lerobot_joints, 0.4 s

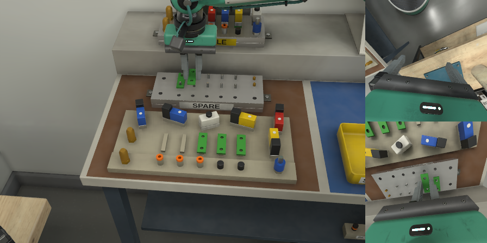R joints 85 39 -92 76 -93 84 -87, 701 -274 66, 0 0 -100, 82 57 0, 18. L joints 70 58 -51 117 -90 114 -125, 497 315 220, 0 0 -100, 0 100 0, 110. Torso joints 678. Base. Camera 226 255 636, 49 -50 -72, -75 -66 -5
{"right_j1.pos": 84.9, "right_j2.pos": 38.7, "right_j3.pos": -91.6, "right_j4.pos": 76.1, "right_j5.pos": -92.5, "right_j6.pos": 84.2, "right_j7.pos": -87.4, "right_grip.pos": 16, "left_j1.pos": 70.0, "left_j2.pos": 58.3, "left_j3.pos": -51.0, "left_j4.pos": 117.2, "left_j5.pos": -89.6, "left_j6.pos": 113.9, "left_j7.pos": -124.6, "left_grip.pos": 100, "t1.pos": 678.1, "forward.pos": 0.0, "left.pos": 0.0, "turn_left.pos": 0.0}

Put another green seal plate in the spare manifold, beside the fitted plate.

{"right_j1.pos": 83.7, "right_j2.pos": 38.5, "right_j3.pos": -91.7, "right_j4.pos": 71.2, "right_j5.pos": -93.0, "right_j6.pos": 82.9, "right_j7.pos": -91.9, "right_grip.pos": 0, "left_j1.pos": 70.0, "left_j2.pos": 58.4, "left_j3.pos": -50.9, "left_j4.pos": 117.3, "left_j5.pos": -89.6, "left_j6.pos": 113.9, "left_j7.pos": -124.6, "left_grip.pos": 100, "t1.pos": 678.1, "forward.pos": 0.0, "left.pos": 0.0, "turn_left.pos": 0.0}
